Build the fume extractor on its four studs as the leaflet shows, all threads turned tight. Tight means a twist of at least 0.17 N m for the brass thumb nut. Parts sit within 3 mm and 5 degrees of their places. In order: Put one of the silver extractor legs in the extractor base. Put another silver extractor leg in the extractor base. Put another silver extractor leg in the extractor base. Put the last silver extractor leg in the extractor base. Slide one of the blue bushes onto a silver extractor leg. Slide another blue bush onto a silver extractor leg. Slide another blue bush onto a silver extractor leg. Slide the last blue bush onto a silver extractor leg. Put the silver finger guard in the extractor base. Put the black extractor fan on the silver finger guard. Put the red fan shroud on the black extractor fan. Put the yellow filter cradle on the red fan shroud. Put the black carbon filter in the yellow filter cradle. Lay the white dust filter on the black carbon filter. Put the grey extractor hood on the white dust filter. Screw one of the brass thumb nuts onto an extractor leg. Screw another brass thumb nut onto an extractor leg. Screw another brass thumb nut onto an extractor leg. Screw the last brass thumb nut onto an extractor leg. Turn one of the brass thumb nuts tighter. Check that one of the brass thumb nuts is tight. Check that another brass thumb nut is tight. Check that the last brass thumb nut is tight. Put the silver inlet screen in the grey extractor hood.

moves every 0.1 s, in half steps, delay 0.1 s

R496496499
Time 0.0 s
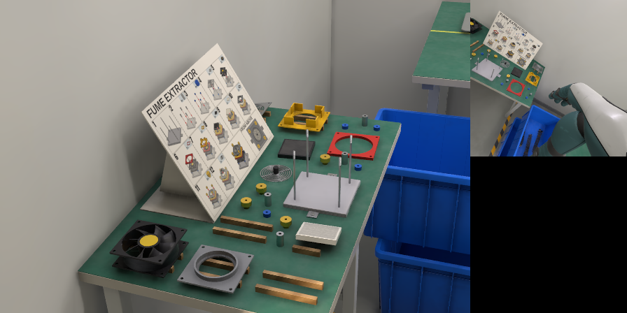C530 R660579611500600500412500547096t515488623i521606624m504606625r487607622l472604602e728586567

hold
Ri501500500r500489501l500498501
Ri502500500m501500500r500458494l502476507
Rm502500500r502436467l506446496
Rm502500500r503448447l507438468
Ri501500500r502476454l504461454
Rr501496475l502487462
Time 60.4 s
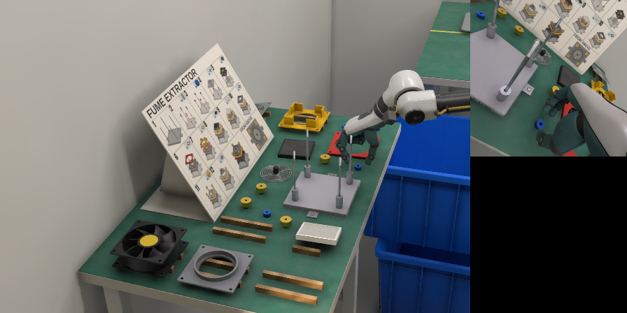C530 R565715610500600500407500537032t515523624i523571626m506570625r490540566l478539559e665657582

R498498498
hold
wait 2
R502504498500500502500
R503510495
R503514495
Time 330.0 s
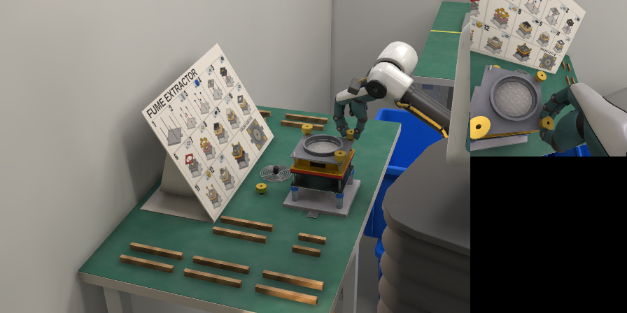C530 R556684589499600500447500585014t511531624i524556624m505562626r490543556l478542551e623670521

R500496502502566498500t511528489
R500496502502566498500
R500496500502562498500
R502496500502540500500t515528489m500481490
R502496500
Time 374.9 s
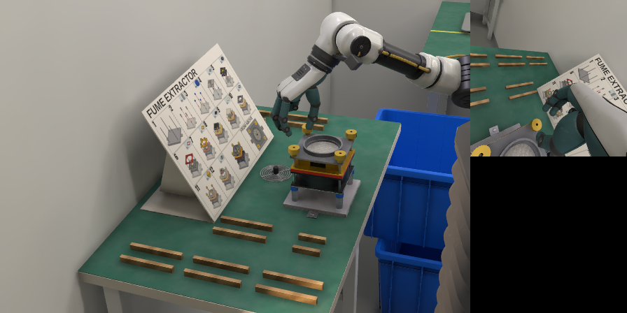C530 R525671574500600500405500470036t515522624i524572625m506573625r490540566l479539560e621653583

hold
hold
hold
B498501500
B488503500
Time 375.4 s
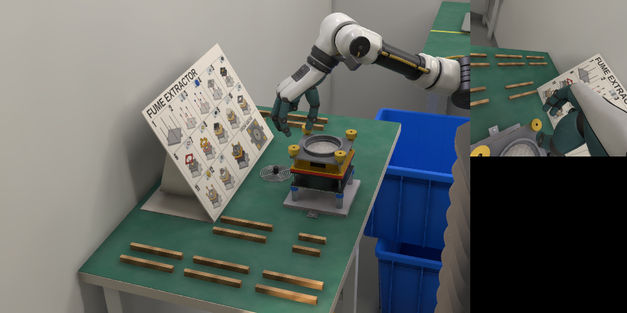C530 R525671574500600500405500470036t515522624i524572625m506573625r490540566l479539560e621654582

B473507501
B461510501
B456511501
B461510501
B474507501
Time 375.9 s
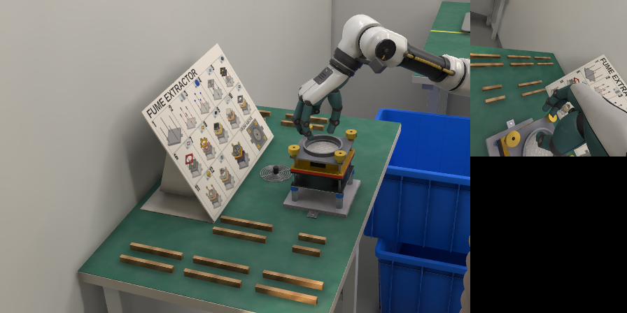C530 R542670567499600501405500470036t515522624i524572625m506573625r490540566l479539560e640653575

hold
hold
hold
hold
hold
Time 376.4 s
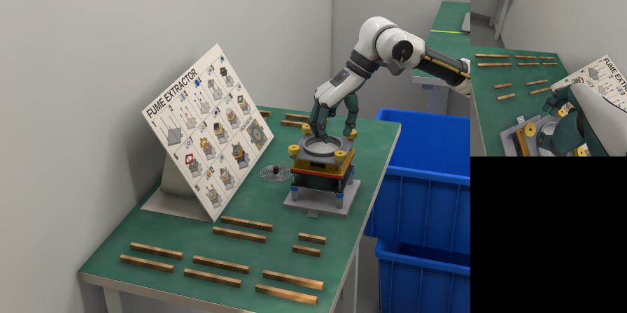C530 R543672566500600500405500470036t515522624i524572625m506573625r490540566l479539560e640654574

hold
hold
hold
hold
hold
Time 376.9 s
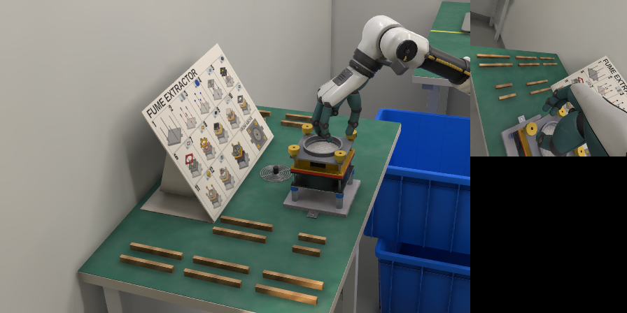C530 R545671565500600500405500470036t515522624i524572625m506573625r490540566l479539560e641654574

R502512498500480500500
R509526494500460500500
R511532496500450500500
R510530496500452500500
R504518497498470500500
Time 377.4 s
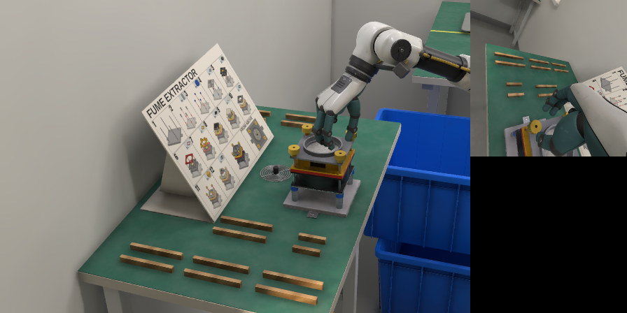C530 R547677565500600500416500445036t515522624i524572625m506573625r490540566l479539560e641651577

R501506496498488500500
hold
hold
hold
hold
R500508498
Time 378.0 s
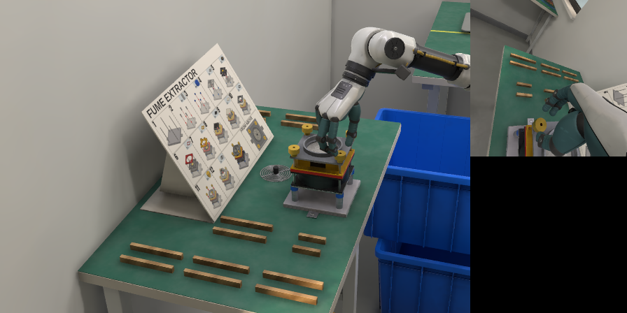C530 R547678565500600500422499438036t515522624i524572625m506573625r490540566l479539560e641651578

R502520498
R501522496
R501516496
hold
R500502498
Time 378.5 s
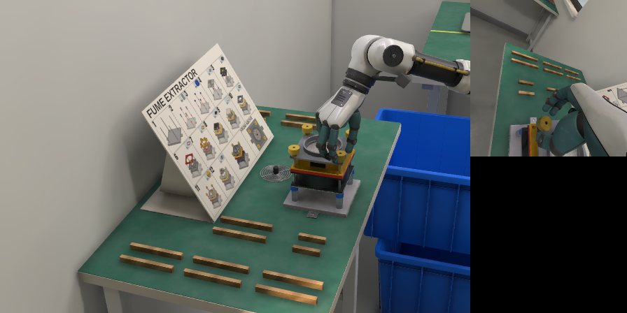C530 R547683565500600499422499438036t515522624i524572625m506573625r490540566l479539560e642653575

hold
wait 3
R502496498
hold
R501496496
hold
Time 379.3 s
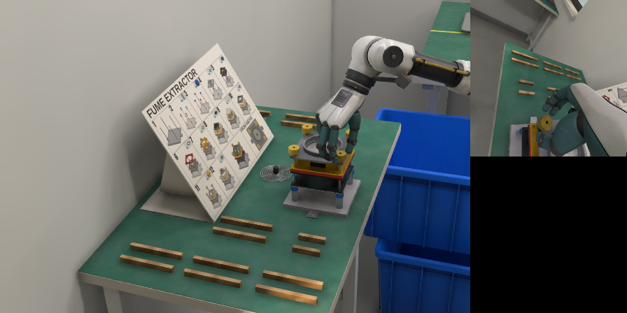C530 R547683565500600500422499438036t515522624i524572625m506573625r490540566l479539560e642653575

hold
hold
R500498498502540498500t500497500i500502500m500502500
R500498498502582498500
R499496496500600500500
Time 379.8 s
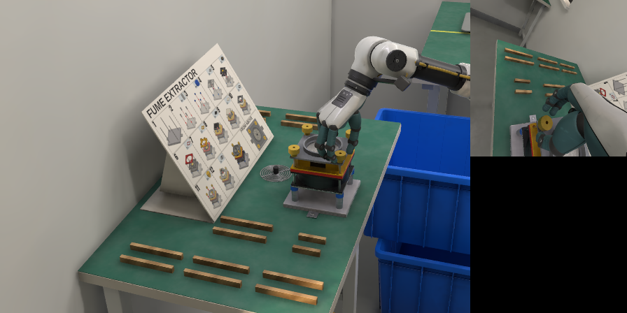C530 R547683565501600500408501461039t515520624i524573625m506574625r490540566l479539560e644656571

R497494496500602502500
R498496498502600502500
R498498498502600500500
R498498498502602498500
R498498498502604498500
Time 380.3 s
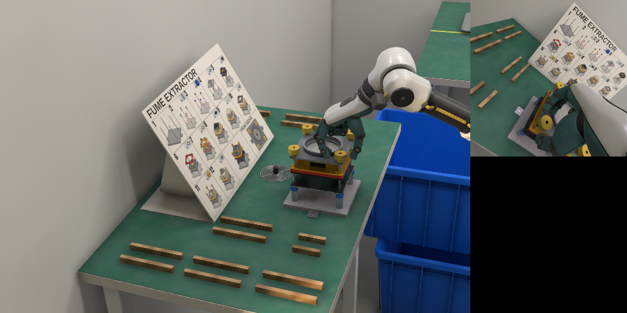C530 R547683565500600499417501555040t515519624i524574625m506575625r490540566l479539560e638670538

R500498498502606500500
R500498500502606500500
R500498500502606498500
R498496500502602498500
R492494510506562499500
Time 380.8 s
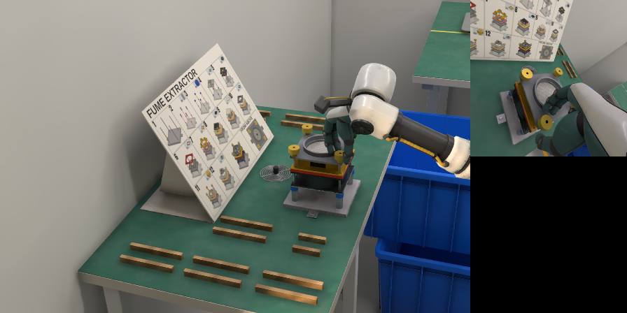C530 R547683565500600499485501599040t515519624i524574625m506575625r490540566l479539560e620668519

R482494524508512501500
R479496532506480501500
R483496531504472499500
R491496528502472500500t500504500
R499496527500470500500t498508500
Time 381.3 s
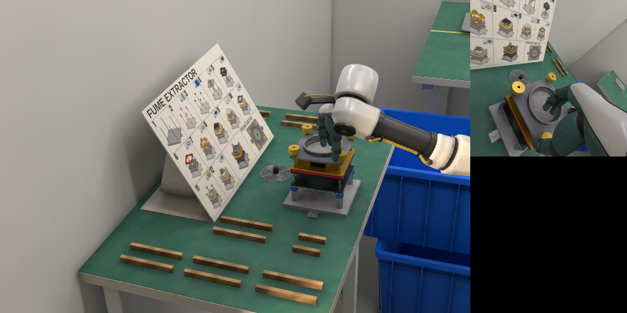C530 R542683573499600503476497597046t519514625i524574625m506575625r490540566l479539560e618667525

R508498521500470500500t496509500
R517496513502470500500t493509499
R524498500502470500500t491505499
R524498486500470500500t492500500
R518498473500470500500t496498500
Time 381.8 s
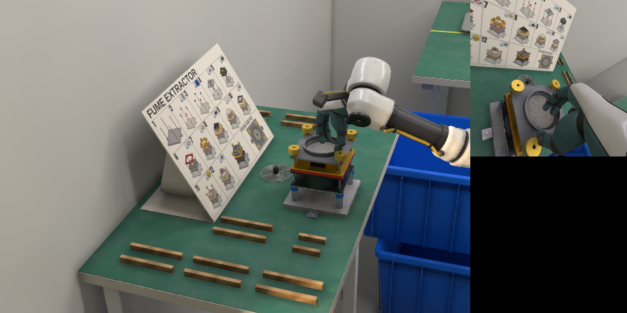C530 R545683575499600503454497589033t513526623i524574625m506575625r490540566l479539560e627669531

R512498465500470500500t498495501
R502498463500470500500t500495500
R492498465500470500500t503493501
R481496473500472500500t505494501
R473496482498472500500t507496501
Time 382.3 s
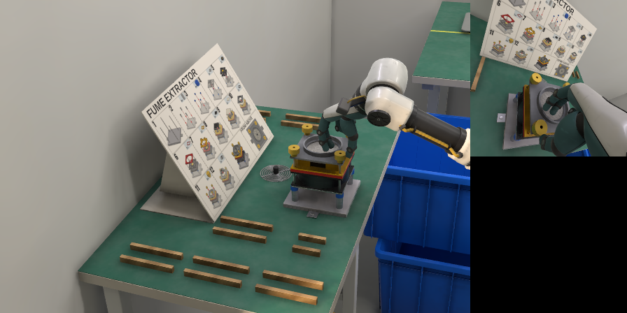C530 R544683566498600503431497572042t512517624i524574625m506575625r490540566l479539560e631671527

R467496496500472500500t505499500
R468498506500472502500t505501500
R474498513500472502500t502504500
R479496520500472500500t500506500
R489496520500472500500t497508499
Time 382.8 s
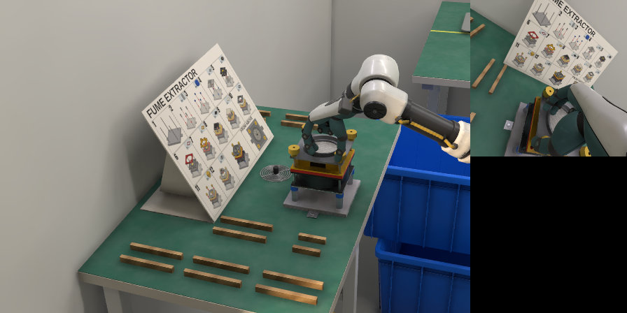C530 R538683568497600502416497554045t521514625i524574625m506575625r490540566l479539560e629669536

R501498518500472500500t494508499
R516498511500472500500t492505499
R527498505500472500500t492501500
R524498500500480500500t493497500
Rt494494501
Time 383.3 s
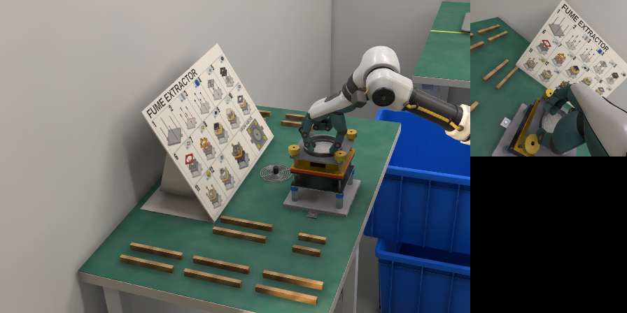C530 R540683571497600501406497534032t514527623i524574625m506575625r490540566l479539560e636667549

R505498495500498500500t497492501
Rt499492501
R499498496t501494501
R505498493500496500500t502495501
R516498487500486500500t504496501
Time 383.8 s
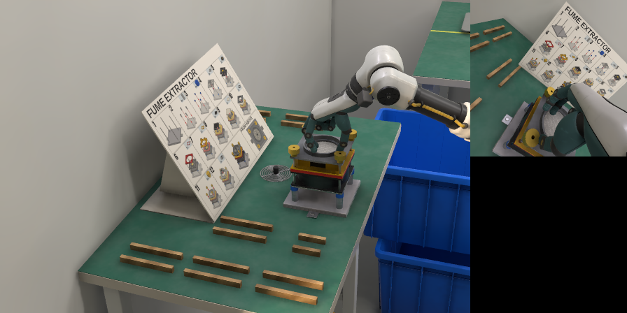C530 R541683570497600501405497531039t510520624i524574625m506575625r490540566l479539560e637667549

R522498478500476500500t505496501
R519498470500472500500t506496500
R509496468500472500500t507498500
R496496468500472500500
R485496472500472500500t503501500
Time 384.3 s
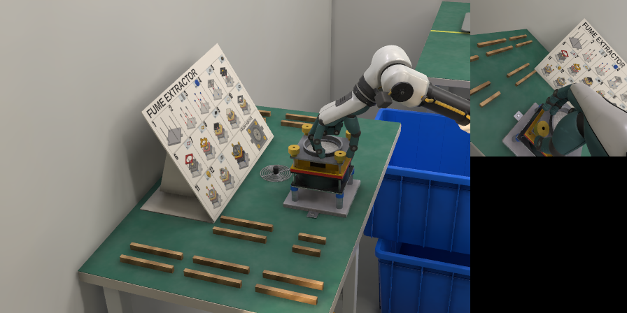C530 R544683564497600500400497509044t516516625i524574625m506575625r490540566l479539560e641667552

R474498478500472500500t499503500
R471498487500472500500
R471496497500472500500t497505499
R474496505500472500500t496505499
R484498513500472502500t494505499
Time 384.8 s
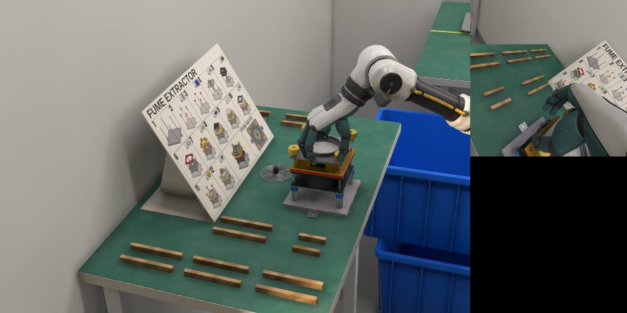C530 R537683561497600499401497484041t521518624i524574625m506575625r490540566l479539560e635665555

R495498519500470502500t492504500
R510498521500470500500t492501500
R521498517500472500500t494497500
R532498509500472500500t496495500
R536498498500472500500t499494501
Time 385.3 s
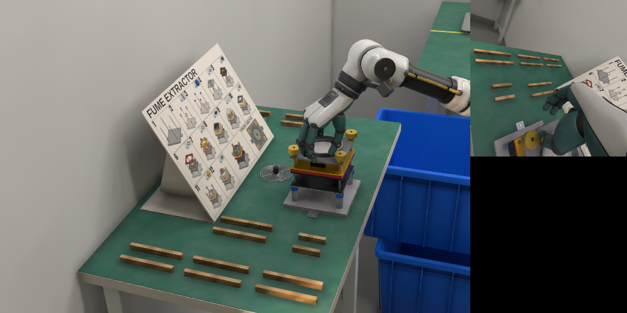C530 R539683565497600499409496459034t510526623i524574625m506575625r490540566l479539560e638658568

R534498488500472500500t502492501
R529498479500472498500t504492502
R519496472500470500500t507494501
R507496468500470500500t506498501
R494498467500472500500t505501500
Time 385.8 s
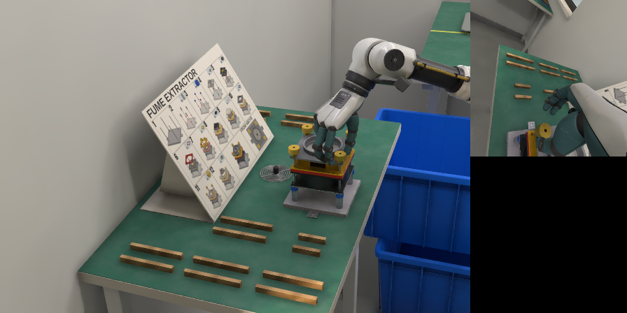C530 R545683561497600498423497437045t514514625i524574625m506575625r490540566l479539560e640655572

R484498468500472500500t503503500
R477498476500472500500t502505499
R475498486500472500500t499508499
R477496498500472500500t496509499
R483496509500472500500t493507499
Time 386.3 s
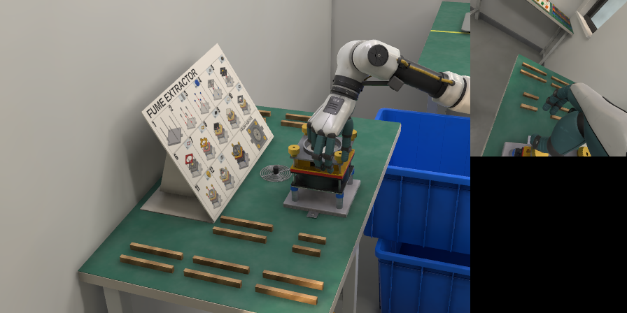C530 R541683556498600497441497420040t522519624i524574625m506575625r490540566l479539560e629658565

R493498519500472500500t491503500
R505500528500472500500t493500500
R517498527500470500500t495497501
R527498524500472500500t497493501
R531498517502472500500t500490502
